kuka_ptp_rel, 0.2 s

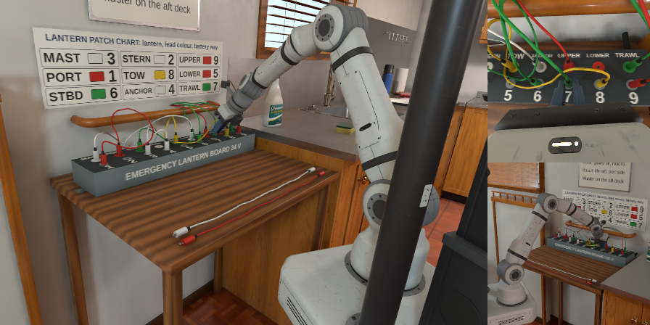R joints -12 29 93 36 25 -51, 725 193 105, 53 36 -77, 56 -83 0, 13. Torso joints 382. Base. Camera -376 521 392, 87 -35 -33, -35 -93 6

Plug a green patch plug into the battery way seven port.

PTP_REL {A1 -0.17, A2 0.35, A3 -0.47, A4 -0.29, A5 0.01, A6 0.43}
GRIP(6.4)
